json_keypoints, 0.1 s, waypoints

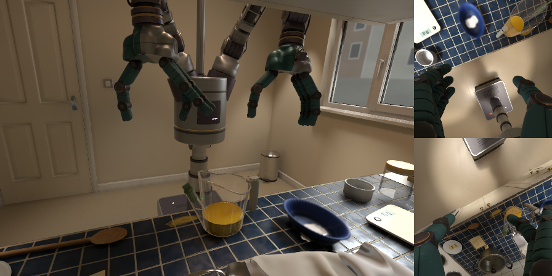R 711 -394 288, 1 6 -100, 47 88 6, 147, tips 0 -95 232, 37 159 211, 0 81 234, -37 159 211. L 751 32 276, 15 -17 -97, -36 -93 10, 170, tips 0 101 233, 37 -98 235, 0 -98 235, -37 -98 235. Camera 1373 -492 401, -89 36 -28, 36 93 3
{"right": {"points": [709.7, -401.8, 407.7, 671.3, -468.1, 283.2, 749.7, -320.9, 292.7], "thumb": [0.0, -94.5, 232.3], "index": [36.8, 159.4, 211.0], "middle": [0.0, 80.9, 234.4], "ring": [-36.8, 159.4, 210.9]}, "left": {"points": [732.6, 52.0, 392.7, 716.5, -56.2, 285.5, 785.8, 120.2, 266.2], "thumb": [0.0, 100.6, 233.3], "index": [36.8, -98.2, 235.2], "middle": [0.0, -98.2, 235.2], "ring": [-36.8, -98.2, 235.2]}}

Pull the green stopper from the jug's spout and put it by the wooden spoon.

{"right": {"points": [792.0, -395.0, 396.1, 750.3, -431.9, 270.3, 846.3, -338.6, 283.1], "thumb": [0.0, -79.6, 232.0], "index": [36.9, 164.1, 206.8], "middle": [0.0, 61.1, 234.4], "ring": [-36.9, 164.1, 206.8]}, "left": {"points": [768.9, 8.6, 353.8, 740.1, -108.4, 256.9, 855.3, 46.8, 231.4], "thumb": [0.0, 102.3, 231.9], "index": [36.9, -99.7, 234.3], "middle": [0.0, -99.7, 234.3], "ring": [-36.9, -99.7, 234.3]}}
